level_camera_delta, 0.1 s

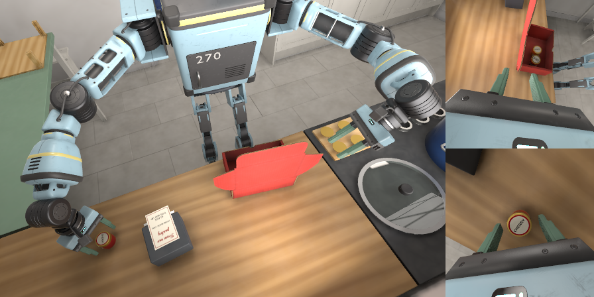R -430 749 175, 19 98 -8, -40 0 -92, 76. L 294 568 375, -68 72 -13, -20 -1 98, 44. Base. Camera 1629, -5 83 56, 100 6 0

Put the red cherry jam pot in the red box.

R501512499500500500500 L500500500 B500500500
